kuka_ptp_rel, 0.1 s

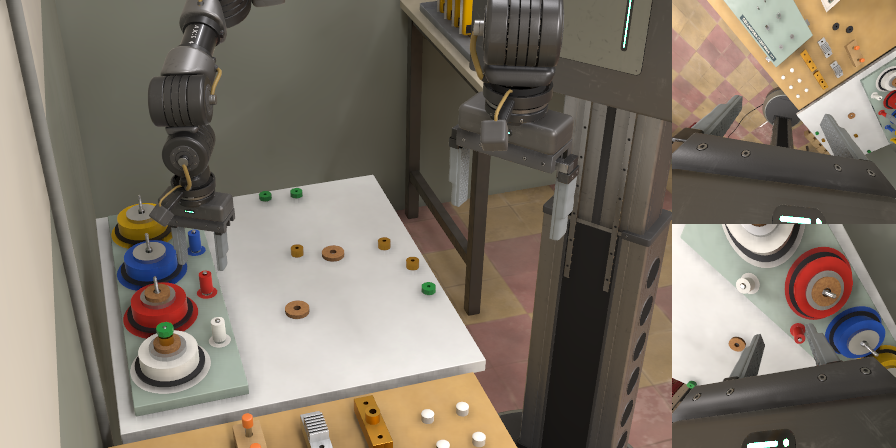R joints 81 49 -107 82 -66 -3 -77, 524 -434 128, 0 -1 -100, 35 -94 1, 58. L joints 126 6 -126 73 -71 43 152, 602 142 468, 0 0 -100, 0 -100 0, 110. Torso joints 934. Base. Camera 1431 542 1041, -66 -51 -54, -60 80 -3

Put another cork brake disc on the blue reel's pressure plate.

R: PTP_REL {A1 -0.74, A2 -0.14, A3 -1.22, A4 3.54, A5 1.45, A6 -2.01, A7 3.29}
L: PTP_REL {A1 0.05, A2 0.03, A3 0.05, A4 0.08, A5 -0.02, A6 -0.02, A7 0.05}
